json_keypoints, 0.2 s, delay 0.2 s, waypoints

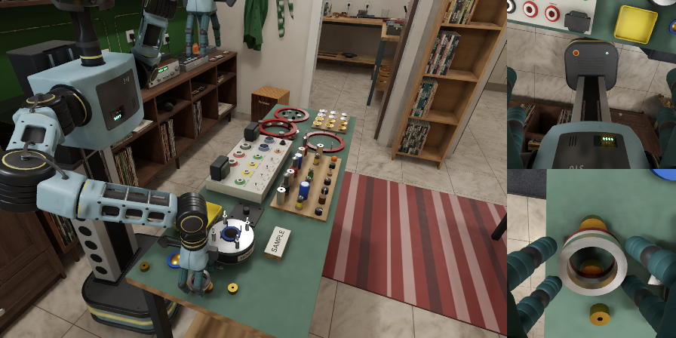R 497 -385 37, 0 -1 -100, 1 100 -1, 52, tips 19 -34 131, 19 34 131, -19 34 131, -19 -34 131. L 412 0 510, 0 0 -100, 0 -100 0, 112, tips 19 66 131, 19 -66 131, -19 -66 131, -19 66 131. Base. Camera 702 -811 680, -14 82 -56, 98 19 3
{"right": {"points": [497.6, -384.8, 156.6, 496.6, -421.4, 36.8, 497.4, -349.4, 36.4], "thumb": [18.7, -34.2, 131.0], "index": [18.6, 34.0, 131.1], "middle": [-18.6, 33.9, 131.0], "ring": [-18.6, -34.1, 131.0]}, "left": {"points": [412.3, -0.7, 629.9, 412.2, -66.2, 509.7, 412.2, 65.5, 510.1], "thumb": [18.6, 66.1, 131.0], "index": [18.6, -66.1, 131.0], "middle": [-18.6, -66.1, 131.0], "ring": [-18.6, 66.1, 131.0]}, "base": [0.0, 0.0, 0.000]}

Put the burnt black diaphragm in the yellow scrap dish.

{"right": {"points": [505.0, -358.5, 241.9, 512.2, -394.4, 122.0, 497.4, -323.4, 121.8], "thumb": [18.7, -34.4, 131.0], "index": [18.6, 34.9, 131.1], "middle": [-18.6, 34.9, 131.1], "ring": [-18.6, -34.4, 131.0]}, "left": {"points": [411.6, -0.8, 630.0, 411.7, -66.5, 509.9, 411.7, 65.2, 510.1]}, "base": [-0.1, 0.4, 0.000]}
